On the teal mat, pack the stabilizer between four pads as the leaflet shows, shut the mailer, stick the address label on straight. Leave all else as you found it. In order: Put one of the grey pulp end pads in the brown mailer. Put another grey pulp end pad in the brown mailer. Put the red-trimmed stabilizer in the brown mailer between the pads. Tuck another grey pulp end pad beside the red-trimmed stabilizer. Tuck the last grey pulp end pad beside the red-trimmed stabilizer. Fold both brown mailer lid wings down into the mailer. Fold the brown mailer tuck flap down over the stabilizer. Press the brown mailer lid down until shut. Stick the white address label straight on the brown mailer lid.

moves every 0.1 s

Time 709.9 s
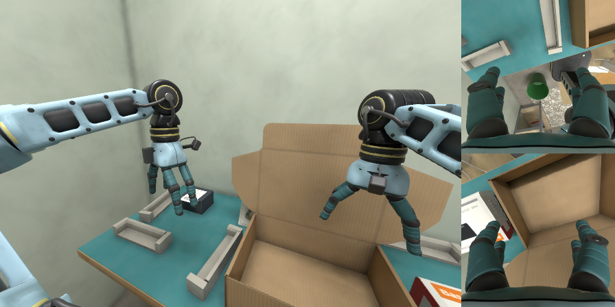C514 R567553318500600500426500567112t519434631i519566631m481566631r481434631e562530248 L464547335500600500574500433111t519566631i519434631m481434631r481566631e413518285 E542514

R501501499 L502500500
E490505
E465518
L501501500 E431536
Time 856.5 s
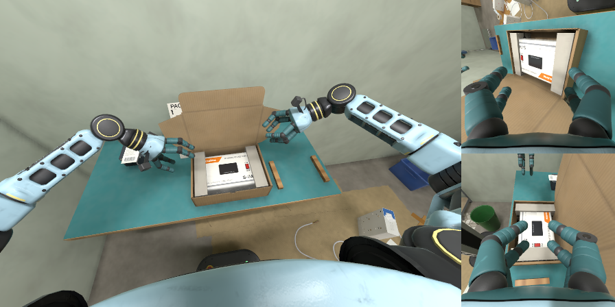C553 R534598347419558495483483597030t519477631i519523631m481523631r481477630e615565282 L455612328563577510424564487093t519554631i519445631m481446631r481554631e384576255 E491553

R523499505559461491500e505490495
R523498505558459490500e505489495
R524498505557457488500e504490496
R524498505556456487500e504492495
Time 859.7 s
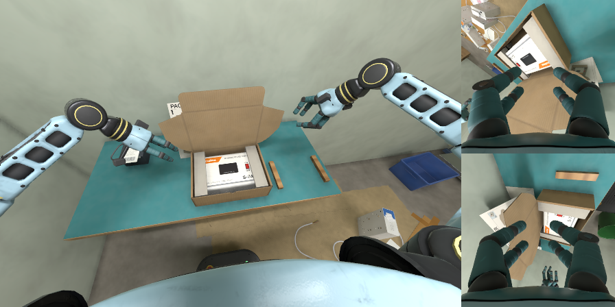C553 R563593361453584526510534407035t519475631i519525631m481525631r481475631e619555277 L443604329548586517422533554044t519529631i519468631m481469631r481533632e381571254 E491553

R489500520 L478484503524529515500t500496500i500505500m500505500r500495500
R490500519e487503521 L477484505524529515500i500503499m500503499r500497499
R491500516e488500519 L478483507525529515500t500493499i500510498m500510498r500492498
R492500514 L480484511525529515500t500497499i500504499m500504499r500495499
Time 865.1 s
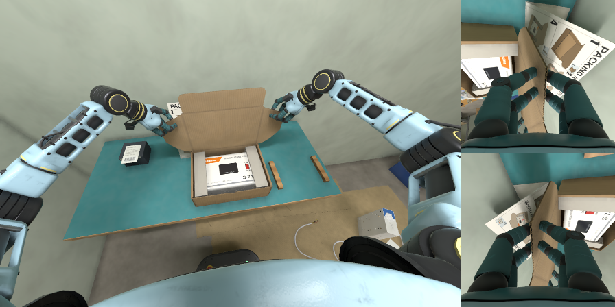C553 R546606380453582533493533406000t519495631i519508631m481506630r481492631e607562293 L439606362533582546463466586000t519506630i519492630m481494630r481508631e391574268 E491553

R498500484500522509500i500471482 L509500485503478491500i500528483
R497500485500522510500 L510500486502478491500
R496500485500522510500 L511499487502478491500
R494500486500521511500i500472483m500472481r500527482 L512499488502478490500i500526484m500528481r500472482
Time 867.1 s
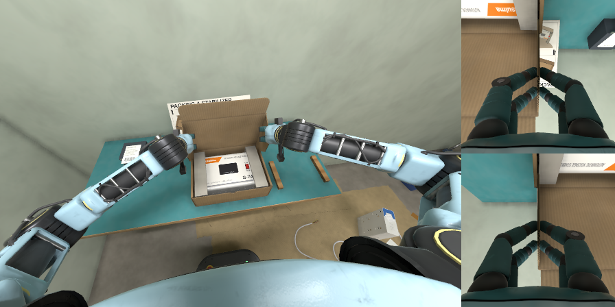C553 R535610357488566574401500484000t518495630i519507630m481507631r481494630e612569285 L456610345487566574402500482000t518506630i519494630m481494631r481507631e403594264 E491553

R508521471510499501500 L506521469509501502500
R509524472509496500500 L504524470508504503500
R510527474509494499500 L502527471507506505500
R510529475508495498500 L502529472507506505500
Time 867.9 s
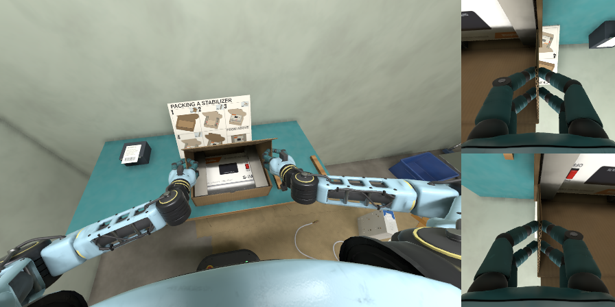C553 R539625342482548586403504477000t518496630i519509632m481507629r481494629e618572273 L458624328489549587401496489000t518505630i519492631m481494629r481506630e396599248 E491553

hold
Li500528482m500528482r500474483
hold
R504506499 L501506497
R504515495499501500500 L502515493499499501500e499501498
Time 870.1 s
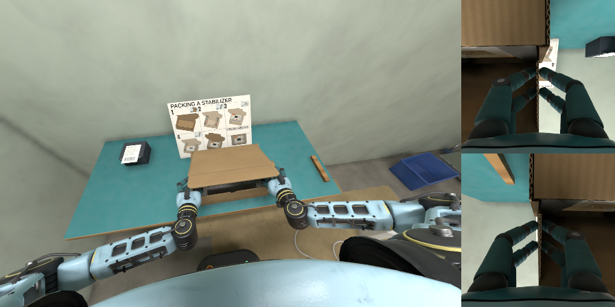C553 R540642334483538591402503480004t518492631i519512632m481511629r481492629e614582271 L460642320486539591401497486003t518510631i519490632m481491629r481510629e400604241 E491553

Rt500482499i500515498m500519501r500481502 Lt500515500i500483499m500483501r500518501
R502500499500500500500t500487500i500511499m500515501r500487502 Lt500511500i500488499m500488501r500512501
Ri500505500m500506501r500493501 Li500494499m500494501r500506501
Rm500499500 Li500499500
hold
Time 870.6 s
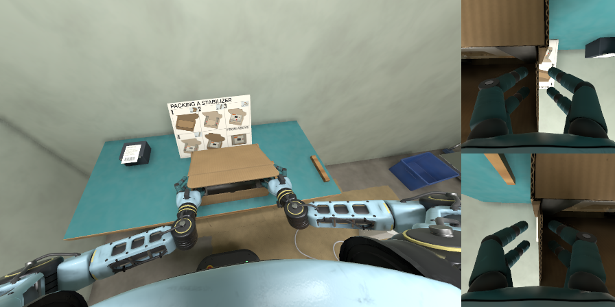C553 R540642334483539591402503480030t518477631i519523631m481524631r481478631e615582270 L460643320486539591401497486029t518522631i519477631m481478631r481523630e400604241 E491553

R501500498m500498500 L501499498
R502499496 L502498496
R503496489 L503496489
R505492480e505493497 L504492480
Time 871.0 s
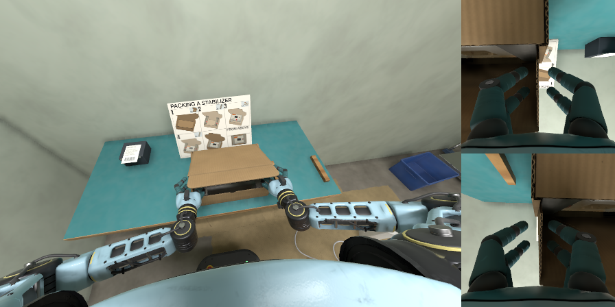C553 R541642332483539591402503480030t518477631i519523631m481523631r481478631e615581270 L460641318486539591401497486029t518522631i519477631m481478631r481523631e400604240 E491553

R506489472 L505489472
R507487469 L505487468
R506490474 L505489473
R504494484 L503493483
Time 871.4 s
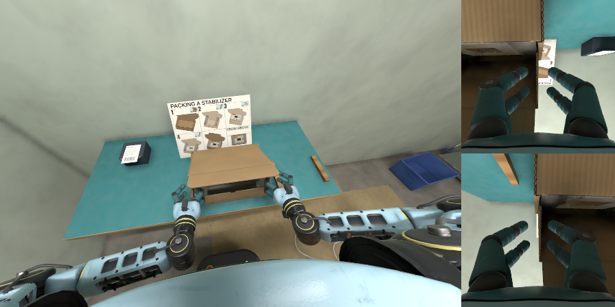C553 R543637322483539590402503480030t518477631i519523631m481523631r481478631e618578267 L461637309486540591401497486029t518522631i519477631m481478631r481523631e398604236 E491553

hold
hold
hold
B499500500
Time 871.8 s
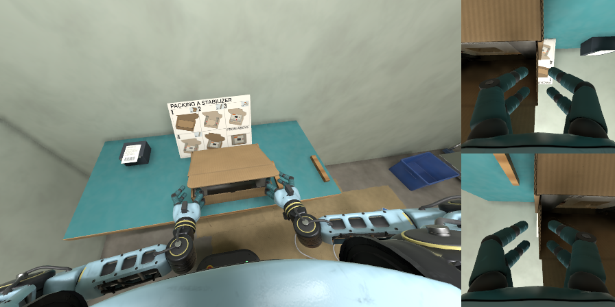C553 R543637321483539591402503480030t518477631i519523631m481523631r481478631e618577267 L461637308486539591401497486029t518522631i519477631m481478631r481523631e398604235 E491553

B492497500
B480491501
B466485501
B455480501
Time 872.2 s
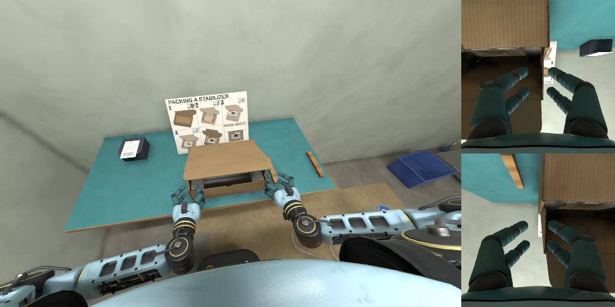C553 R542637321483539591402503480030t518477631i519523631m481523631r481478631e616577268 L461637307486539591401497486029t518522631i519477631m481478631r481523631e395604236 E491553

B450478501
B449479501
B453481501
B460484501
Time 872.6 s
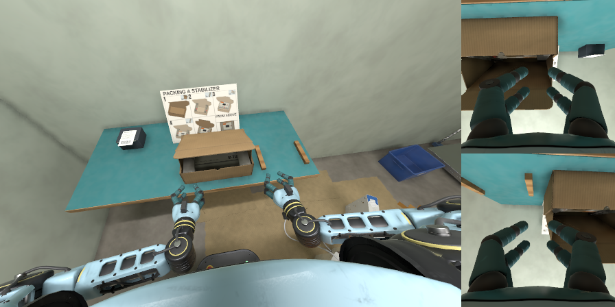C553 R542637322483539591402503480030t518477631i519523631m481523631r481478631e615578270 L460637308486539591401497486029t518522631i519477631m481478631r481523631e395604238 E491553

B472488501
B486494500
hold
hold
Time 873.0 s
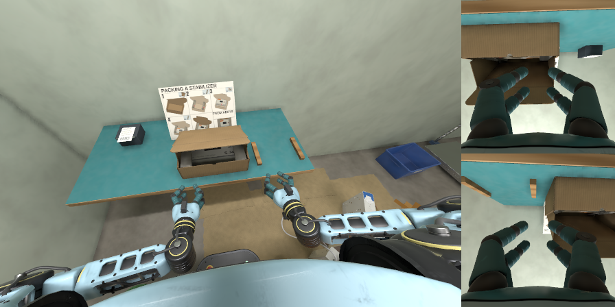C553 R542637322483539591402503480030t518477631i519523631m481523631r481478631e617578267 L460637308486539591401497486029t518522631i519477631m481478631r481523631e396604235 E491553

hold
hold
hold
hold
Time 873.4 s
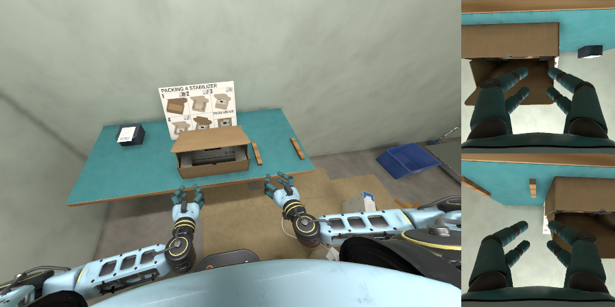C553 R542637322483539591402503480030t518477631i519523631m481523631r481478631e617578267 L460637308486539591401497486029t518522631i519477631m481478631r481523631e396604235 E491553

hold
R490495502505493492500t501501500i500499500 L481489513499500499500t500492500i500508500m500507500r500493500
R481489505509487484500 L464476525499499499500t500489500i500512500m500511500r500489500
R474484507512482479500 L450468535498499499500t500489500i500512500m500511500r500489500
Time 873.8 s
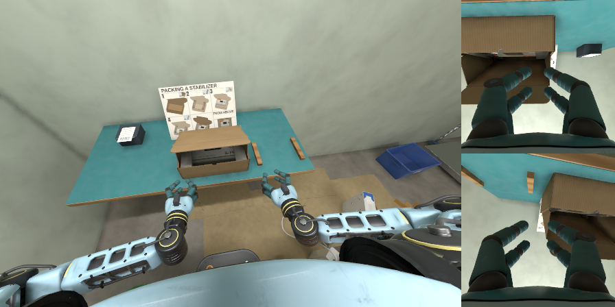C553 R539635322480536591404512474029t519478631i519522631m481523631r481478631e616578268 L455633312486540590401498486018t518517631i519482631m481482631r481518631e392600236 E491553

R472483508513481477500 L447466537498499498500t500498499i500505498m500504499r500496499
R472483507514480477500 L446464538498499498500t500491497i500514494m500514495r500487495
R473483507514481477500 L447464537498498498500t500497499i500505498m500504499r500497499
R473483507514481477500 L448464538t500490496i500514494m500514494r500486494
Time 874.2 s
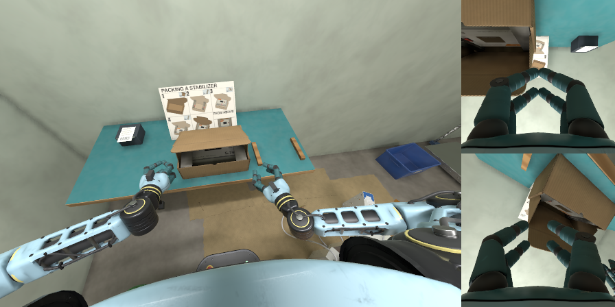C553 R529629325468529590420542458028t519478631i519522631m481523631r481478631e615579270 L437621325486543589401499484000t518508629i519494628m481493628r481508628e381585236 E491553

R473483508513480477500 L451466539497499498500t500502502i500496503m500496503r500503503
R473483508513480477500 L458470544493501496500t500496499i500505498m500506498r500494498
R473482508513480477500 L468474549488503493500t500504502i500494503m500495503r500505503
R473482507514480477500 L482480558481507488500t500502501i500496502m500497502r500503502
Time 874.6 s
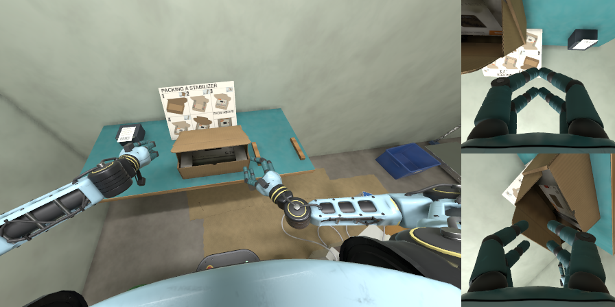C553 R518622328453525584450572451028t519478631i519522631m481522631r481478631e614579274 L420610342489553584401503485000t518509630i519493629m481493630r481508630e376574238 E491553

R473482508514480477500 L494485565475510484500
R473482508513480477500 L503487570471512481500
R473482508513481478500e494490518 L509488570471514481500m500499500
R476484507512483480500 L511489562474513483500
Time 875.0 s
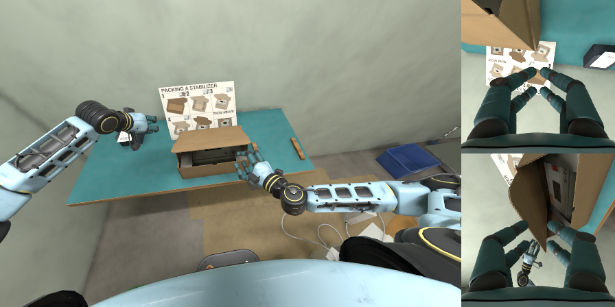C553 R508616331441527576484588456028t519478631i519522631m481522631r481478631e612576278 L420607366513577562402521494004t518510631i519490631m481490631r481511631e383573258 E491553

R480486505510485483500 L511492553477512485500
R483488504509487485500 L510494546480510487500
R488492502506490490500 L509497531486507491500
R493496501
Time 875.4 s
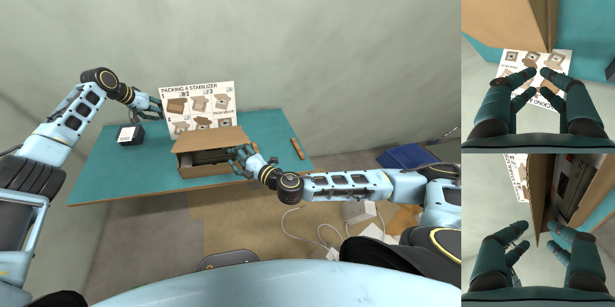C553 R502612332435530570505593464028t519478631i519522631m481522631r481478631e610574283 L423604381532585542406535499004t518510631i519490631m481490631r481511631e401568281 E491553

R498499499501498498500 L503502502497501500500
hold
hold
hold
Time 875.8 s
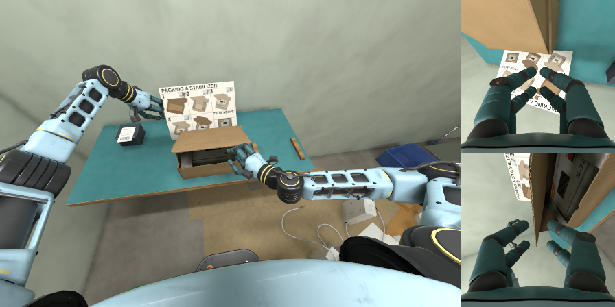C553 R502612332435530570506593465028t519478631i519522631m481522631r481478631e610573284 L423605381531586540406535499004t518510631i519490631m481490631r481511631e403566283 E491553

hold
hold
R499501499 L500501498
hold
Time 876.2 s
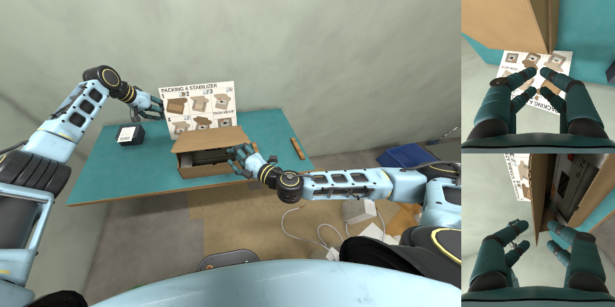C553 R502612332435530570506593465028t519478631i519522631m481522631r481478631e610573284 L423605381531586540406535499004t518510631i519490631m481490631r481511631e403567283 E491553

L500501499
hold
hold
R491503510
R482506520
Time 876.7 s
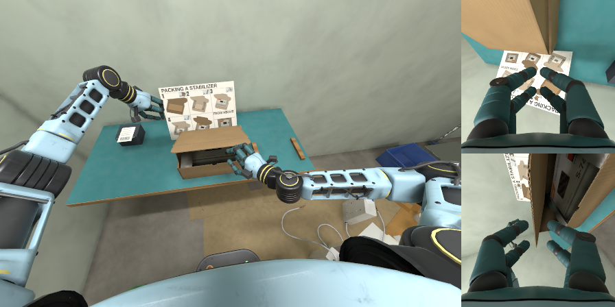C553 R501612333435530570506593465028t519478631i519522631m481522631r481478631e609574285 L423605381531586540406534499004t518510631i519490631m481490631r481511631e403567283 E491553

R475509527499500500500
R474510528
R475511527
R477511524
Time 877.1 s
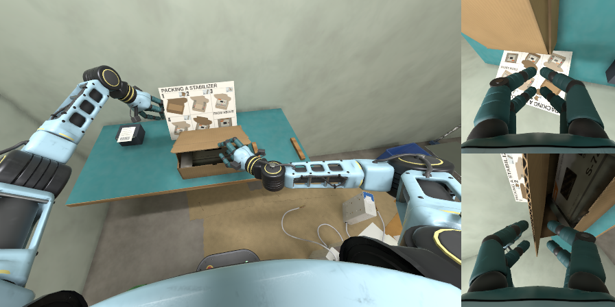C553 R492616343435531569506593464028t519478631i519522631m481522631r481478631e601578292 L423605381531586540406534499004t518510631i519490631m481490631r481511631e403567283 E491553

R484507516
hold
hold
hold
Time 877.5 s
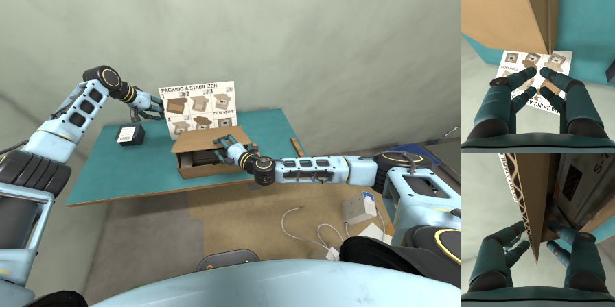C553 R488618347435531569506593464028t519478631i519522631m481522631r481478631e596579295 L423605381531586540406534499004t518510631i519490631m481490631r481511631e403567283 E491553

R500501499
R500501499
Rt500505500i500494500m500496501r500504500
hold
Rt500505500i500494500m500496500r500504500
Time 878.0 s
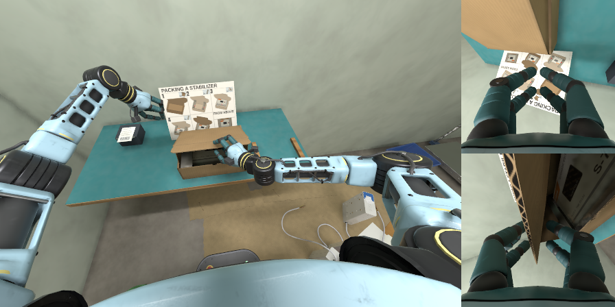C553 R488618347435531569506593464023t519480631i519520631m481521631r481479631e596579295 L423605381531586540406535499004t518510631i519490631m481490631r481511631e403567283 E491553

Rt500505500i500494500m500495500r500504500
Rt500505500i500494500m500494500r500504500
Rt500505500i500494500r500504500
Rt500505500i500494500m500495500r500504500
